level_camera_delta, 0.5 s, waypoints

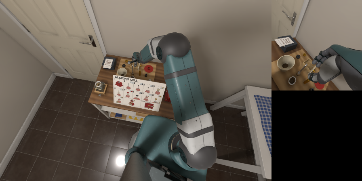R -9 767 584, -15 99 0, -12 -2 99, 28, tips 15 25 125, 24 67 126, 7 68 125. Base. Head 24 66. Camera 1909, 0 91 41, 100 0 0

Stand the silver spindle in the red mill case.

R478597575502478483497t500502500i500500499m500499500 B500500500
